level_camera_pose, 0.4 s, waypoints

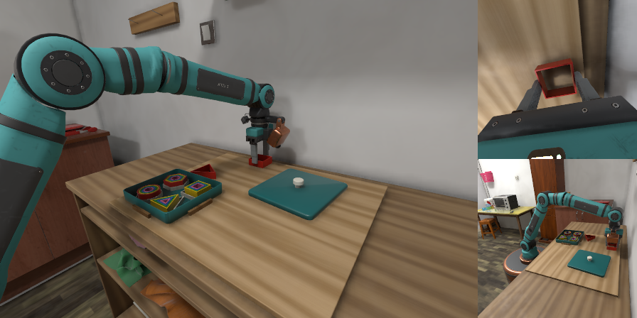R 67 296 827, 0 100 0, 63 0 78, 63. Base. Camera 340, -2 34 94, 100 5 0
R517574457500600500563500578063 B500500500

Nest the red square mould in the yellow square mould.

R504562442500600500563500578059
